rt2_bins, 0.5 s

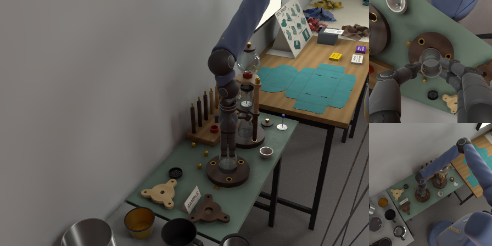R 602 7 85, 0 0 -100, -40 92 0, 38, tips 0 -30 176, 15 30 178, -15 30 178. Base. Camera 163 998 946, 44 -70 -56, -87 -50 -7

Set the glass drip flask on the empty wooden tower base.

0 128 128 122 128 128 128 216 128 128 128 128 128 128 128 128 128 128 128 128
